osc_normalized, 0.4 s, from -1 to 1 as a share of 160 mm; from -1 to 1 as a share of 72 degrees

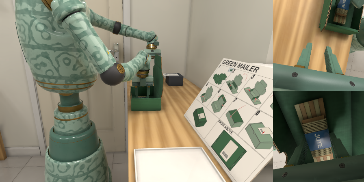R 385 -35 32, 0 0 -100, 99 -13 0, 50. L 492 159 160, -6 -45 -89, -99 13 0, 30. Base. Camera 188 -922 346, 17 94 -29, 98 -18 0

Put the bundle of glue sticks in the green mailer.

[-0.057, -0.258, 0.380, 0.010, 0.003, 0.001, -0.29, 0.000, 0.000, 0.000, 0.000, 0.000, 0.000, 0.46, 0.000, 0.000, 0.000]
